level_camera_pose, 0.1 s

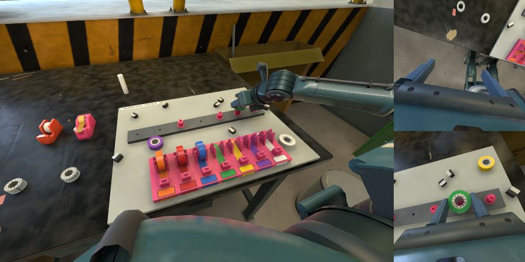R 170 335 494, -21 71 67, 96 0 30, 51. L -409 106 35, 0 100 0, 93 0 37, 110. Base. Head -22 45. Camera 418, 0 70 71, 100 0 0
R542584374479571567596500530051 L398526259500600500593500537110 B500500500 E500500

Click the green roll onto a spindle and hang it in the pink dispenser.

R542585374479571568596500529041
